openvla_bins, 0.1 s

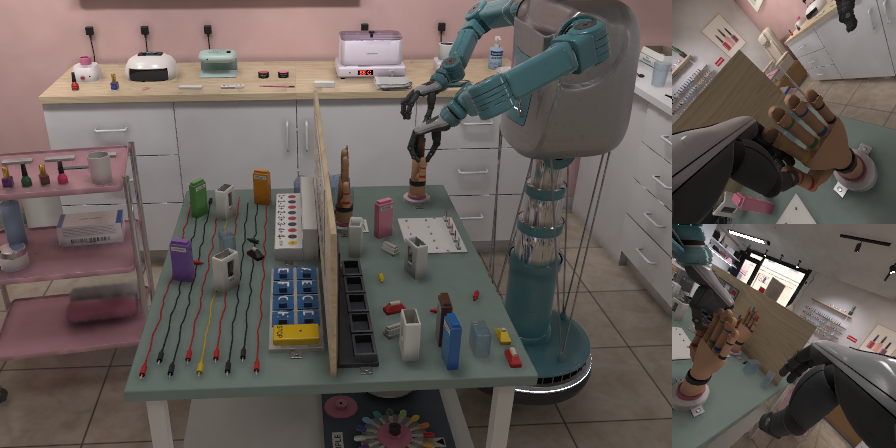R 261 -342 2262, -26 96 7, -82 -18 -54, 58, tips 15 10 124, 21 83 125, 4 83 125. L 258 -197 2058, -7 90 43, 98 15 -15, 9, tips 15 -35 124, 21 -56 125, 3 -60 125. Base. Camera 921, 0 -89 -45

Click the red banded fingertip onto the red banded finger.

128 128 128 128 128 128 155 128 128 128 128 128 128 128 128 128 127 127 127 128 128 128 34 128 129 128 128 128 128 128 127 128 128 128 128
